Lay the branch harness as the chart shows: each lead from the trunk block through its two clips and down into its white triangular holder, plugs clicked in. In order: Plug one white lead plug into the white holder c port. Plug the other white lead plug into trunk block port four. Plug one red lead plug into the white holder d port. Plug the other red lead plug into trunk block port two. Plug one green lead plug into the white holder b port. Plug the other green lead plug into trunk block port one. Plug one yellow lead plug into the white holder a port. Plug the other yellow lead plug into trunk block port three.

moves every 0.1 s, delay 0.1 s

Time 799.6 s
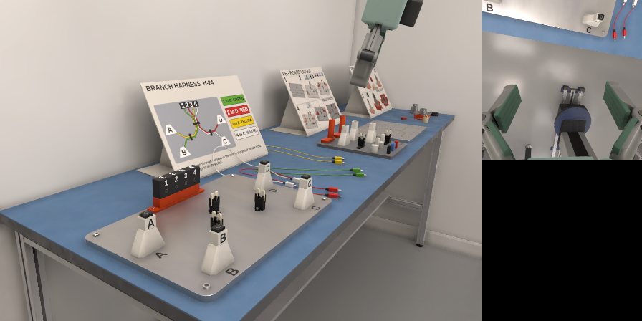C517 R551510409487595529538478590096e582463394

hold
R500497500
R500491500e500491500
R500483500e500483500
R500478500e500478500
R500481500e500481500
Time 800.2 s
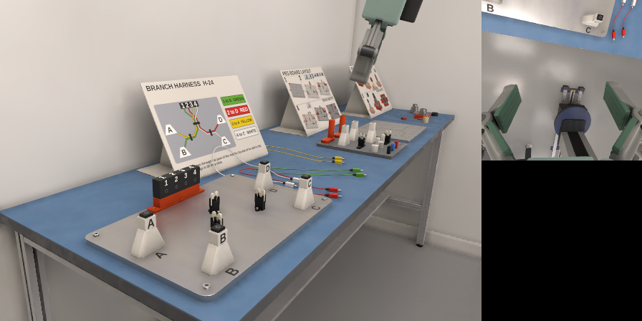C517 R551507409487595529538478590096e582461394

Re500488501
hold
hold
hold
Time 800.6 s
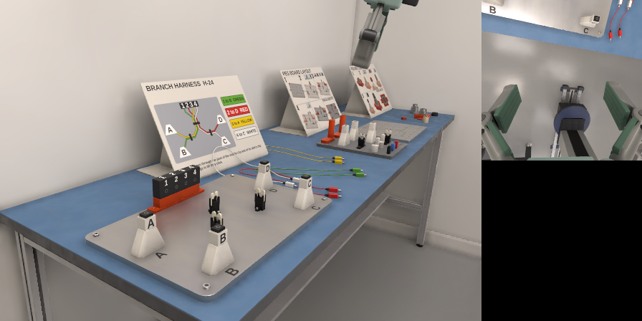C517 R551503409487595529538478590096e582456395

hold
hold
B506500500
B519500500
B536500500
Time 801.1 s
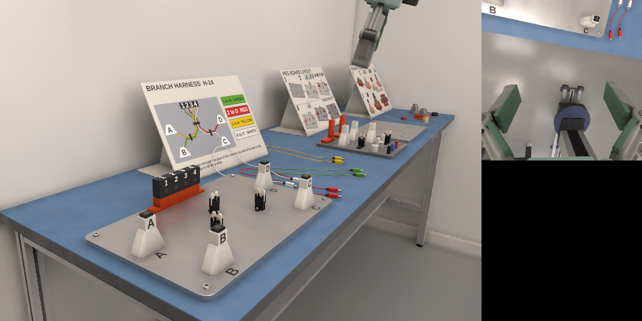C517 R551502409487595529538478590096e581456395

B549500500
B558500500
B560500500
B556500500
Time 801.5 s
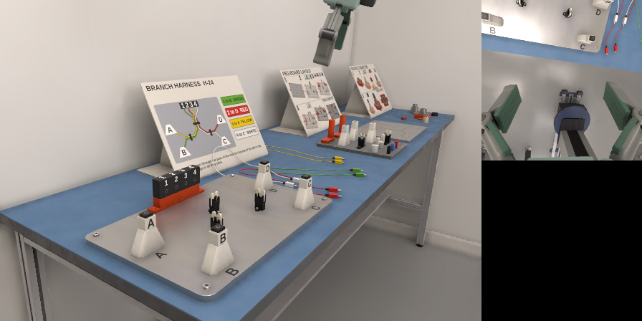C517 R533503422487595529538478590096e561456409

B547500500
B535500500
B519500500
hold
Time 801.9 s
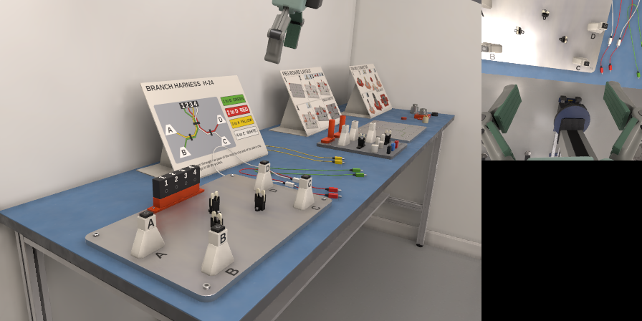C517 R518503432487595528538478590096e550456417

hold
hold
hold
hold
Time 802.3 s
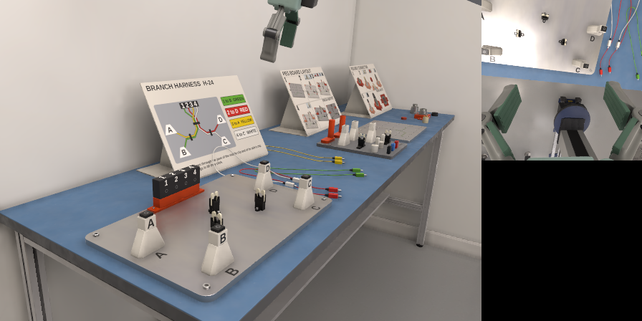C517 R518503432487595528538478590096e549456417

hold
R505501507500501501500
R512502516500502503488
R525504532500505507500
